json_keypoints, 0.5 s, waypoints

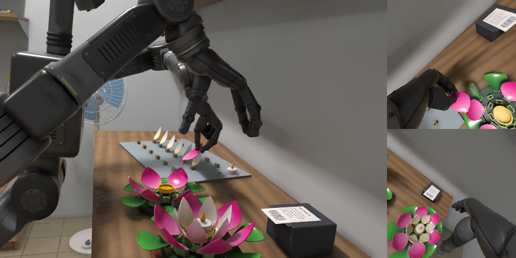R 329 -462 302, 0 0 -100, 100 0 0, 96, tips 15 -12 123, 21 106 124, 4 106 125, -13 107 122, -28 104 102. L 425 -51 153, -30 0 -95, -95 6 30, 0, tips 15 -39 124, 23 -52 125, 6 -52 125, -10 -43 56, -22 -42 51. Base. Camera 129 -1041 425, 26 94 -21, 97 -25 6
{"right": {"points": [329.7, -462.3, 422.1, 271.3, -462.3, 302.3, 387.3, -462.4, 301.9], "thumb": [15.0, -12.1, 123.1], "index": [21.1, 105.7, 124.2], "middle": [4.0, 106.3, 125.3], "ring": [-12.5, 106.7, 121.6], "little": [-28.1, 104.4, 102.2]}, "left": {"points": [462.0, -51.4, 267.6, 416.0, -50.6, 156.3, 435.0, -51.9, 150.3], "thumb": [15.1, -39.0, 123.7], "index": [23.3, -51.8, 125.4], "middle": [5.8, -52.3, 125.3], "ring": [-10.2, -42.8, 55.8], "little": [-21.9, -41.7, 50.6]}, "base": [0.0, 0.0, 0.000]}

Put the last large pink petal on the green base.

{"right": {"points": [329.5, -462.3, 422.1, 271.1, -462.4, 302.3, 387.1, -462.4, 301.9], "thumb": [14.9, -12.0, 123.1]}, "left": {"points": [448.0, -129.5, 214.8, 402.9, -128.5, 103.1, 422.3, -130.3, 97.1], "thumb": [17.0, -46.7, 121.1], "index": [23.0, -47.1, 124.2], "middle": [6.2, -48.5, 123.1], "ring": [-10.6, -42.2, 56.1], "little": [-21.5, -41.7, 50.6]}}
